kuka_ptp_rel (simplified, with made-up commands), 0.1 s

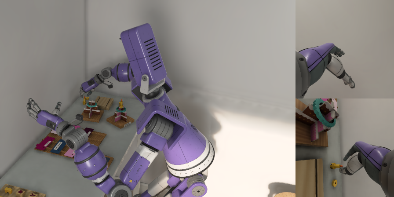R joints -17 76 37 87 93 -35 -62, 455 -603 69, 28 -43 -86, 84 54 0, 15, tips 15 26 125, 15 69 125, 6 43 74, -10 40 66. L joints 56 27 1 122 63 -42 74, 549 133 412, 28 -95 17, -93 -31 -22, 96, tips 15 12 123, 21 -106 124, 4 -106 125, -13 -107 122. Torso joints 407. Base. Camera 255 1474 1166, -9 -88 -47, -100 5 8

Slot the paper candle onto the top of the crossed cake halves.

R: PTP_REL {A1 0.94, A2 0.75, A3 -2.77, A4 -1.17, A5 2.08, A6 1.71, A7 -1.59}
R: GRIP(6.5)
R: SET_thumb({thumb_x 0.6, thumb_y 5.6, thumb_z -1.5})
R: SET_index({index_x 1.1, index_y -5.6, index_z -1.5})
R: SET_middle({middle_x 1.1, middle_y -0.1, middle_z -1.2})
